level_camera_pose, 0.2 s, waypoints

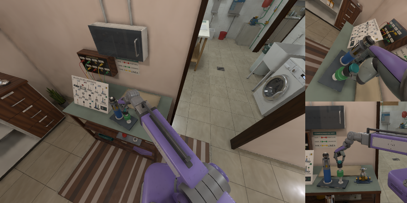R -219 649 486, 1 100 0, -83 0 55, 24, tips 15 25 122, 24 63 123, 7 65 123, -8 29 64, -17 31 57. Base. Head 4 49. Camera 864, 0 76 66, 100 0 0
R445662371501600500417500555024t500500500i500500500m500500500r500500500l500500500 B500500500 E500500

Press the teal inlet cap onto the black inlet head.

R445663371501600500417500555009t503521493i498490498m499492496r499501498l501500501
